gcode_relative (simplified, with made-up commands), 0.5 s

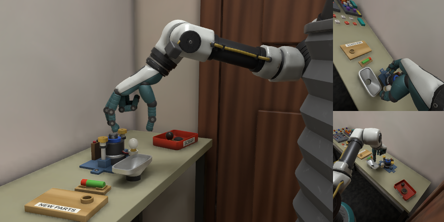R 419 -345 113, 0 0 -100, 100 3 0, 61, tips 15 9 124, 24 85 125, 6 84 125, -10 40 66, -22 39 59. Base. Camera 349 397 284, -1 -98 -18, -100 1 0

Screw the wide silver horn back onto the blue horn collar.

G91 G1 X-1.4 Y25.4 Z-47.2 A-0.2 B0.1 C-23.6 S61.0
